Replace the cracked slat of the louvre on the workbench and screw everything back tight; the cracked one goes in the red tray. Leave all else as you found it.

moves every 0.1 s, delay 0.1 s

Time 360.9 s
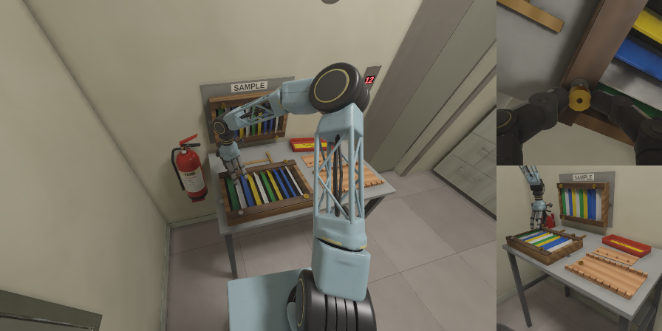C545 R472676421500600500561500421020t500478676i530607671m500521678r470595676e553550360

hold
R500501500
hold
hold
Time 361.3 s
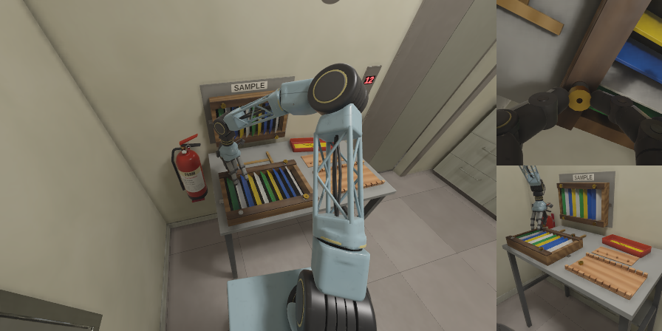C545 R472677421501600500561500421020t500478676i530608671m500521678r470595676e552550360

hold
R500501500
R500502500
R500503500500499500500
R500502500
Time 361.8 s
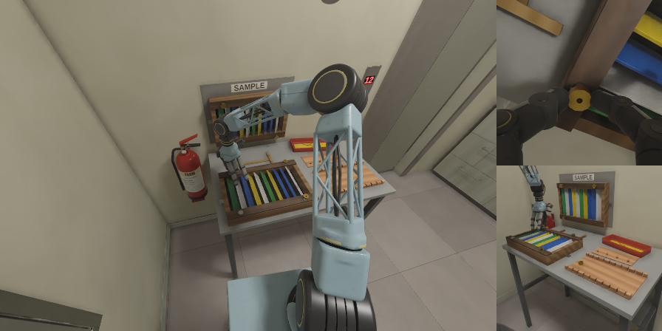C545 R472677421501600500561500421020t500478676i530608671m500521678r470595676e552551361

R500501500
hold
hold
R500500500500520500500
R500501500500539500500
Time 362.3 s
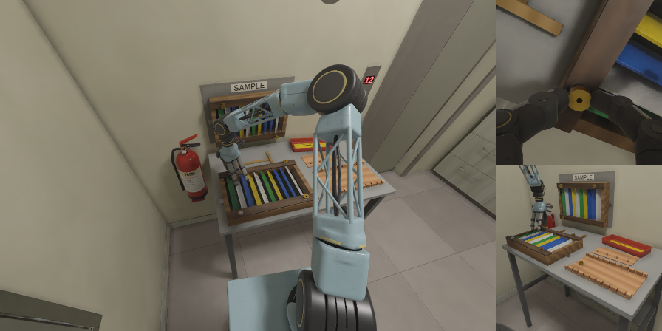C545 R472678421500600500555499416020t500478676i530608671m500521677r470595676e551550360

R500501500500550500500
R500501500500550500500
R500501500500551500500
R500501500500551500500
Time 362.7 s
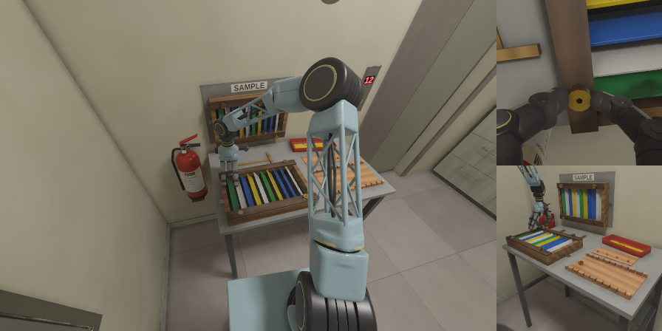C545 R472678421500600500488500401020t500478676i530608671m500521677r470595676e543544356

R501500500500552500500
R501501500500552500500
R501501500500553500500
R501501500500553500500
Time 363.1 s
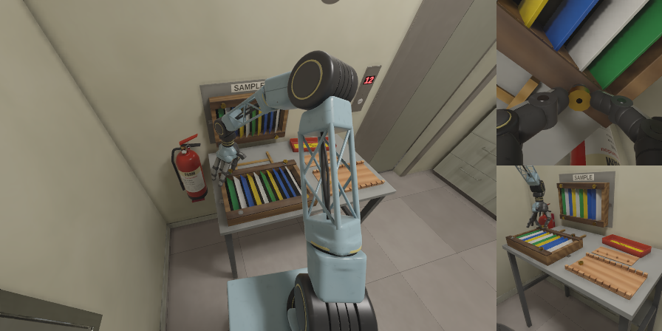C545 R473678421500600500425500434020t500478676i530608671m500521677r470595676e535540351

R501500500500545500500
R501498500500526500500
R501496500
hold
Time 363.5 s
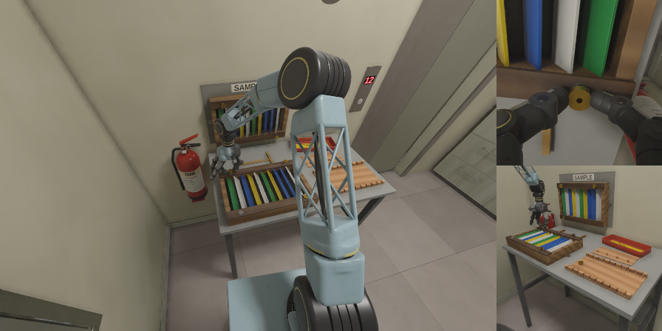C545 R473677420499600500405499470020t500478676i530608671m500521678r470595676e530538348

hold
Rt500511496m500482493
R501498500t500505499m500492498
Rt500499500m500500501
R499498500m500501500
R494498498
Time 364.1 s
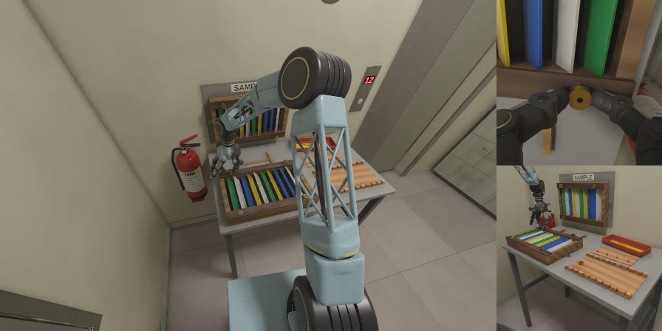C545 R473677421500600500405500470024t500476676i530608671m500523679r470595676e530538348

R489498495t500499500m500500499
R490498486t500498499m500502499
R491499479t500497499i500504497m500506500r500507497
R488500477t500500498i500509494m500505500r500516491
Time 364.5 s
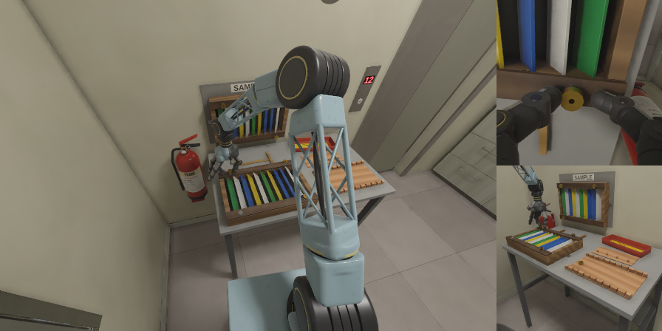C545 R470677416500600500405500470034t500467677i530608670m500524678r470596676e528536346

R482500483t500502498i500513490r500517491
R478501495i500510492m500502500r500516490
R476500505t500503498i500509492r500514490
R481501516i500506495r500512491
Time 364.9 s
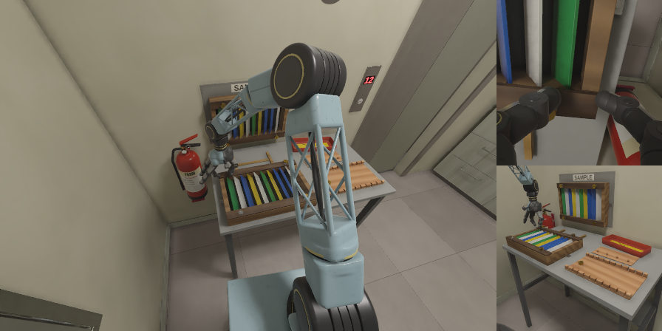C545 R462677413500600500405500470036t500469675i530620661m500528678r470615664e524536346

R488500524r500509493
R501500525t500500501i500502498
R510500522
R518501515500500500500t500498502
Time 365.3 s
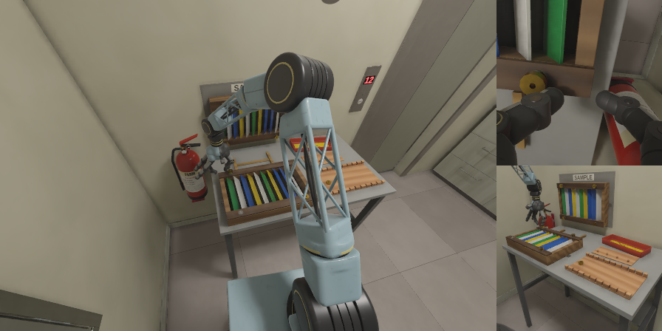C545 R461677422500600500405500469033t500472675i530622659m500528678r470624657e523541351

R522501505t500497502i500504496
R521500492t500496502i500505496
R518500483
R511502474t500497501i500504496
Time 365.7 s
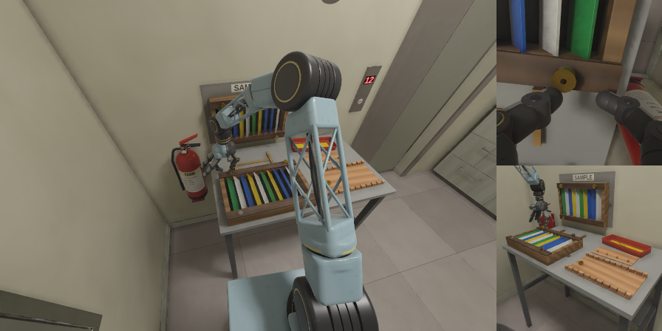C545 R469677422500600500405500469038t500467677i530623658m500528678r470624657e527539349

R501502472i500501499
R491502476t500502499
R483501483t500504499
R478500495
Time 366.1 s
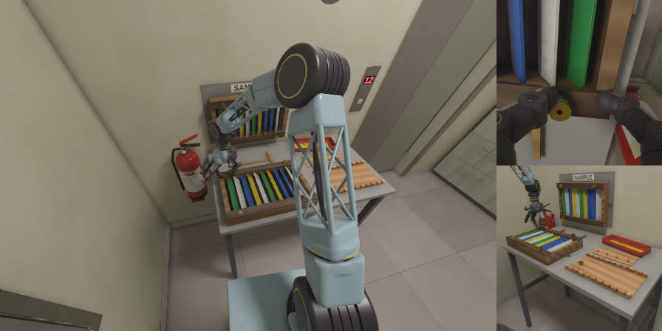C545 R467677413500600500405500469040t500465677i530625657m500528678r470624657e526535345

R476500505t500505499
R481500517t500505499
R489500524
R501500525
